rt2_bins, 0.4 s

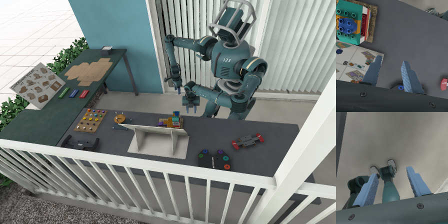R 327 -251 117, 0 0 -100, -15 -99 0, 56. L 425 74 198, 0 -2 -100, -78 63 -1, 39. Base. Camera 941 819 1129, -29 -64 -71, -84 53 -13

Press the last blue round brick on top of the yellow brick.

0 128 128 128 128 128 128 126 117 147 131 128 128 128 166 128 128 128
